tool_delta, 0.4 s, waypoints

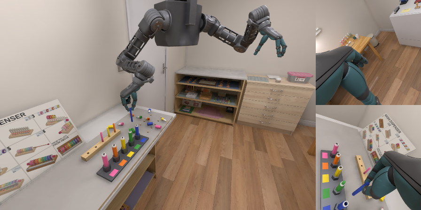R -153 344 676, 1 100 -1, -92 0 -40, 0, tips 15 36 124, 16 56 126, 7 44 67, -10 41 60. L 604 92 831, 0 100 0, -56 0 83, 96, tips 15 12 123, 21 -106 124, 4 -106 125, -13 -107 122. Base. Camera 570, -1 43 90, 100 1 0

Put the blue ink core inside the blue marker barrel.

R500476513501500500501t500505499i501495498m500500500r500500500 L500500500 B500500500
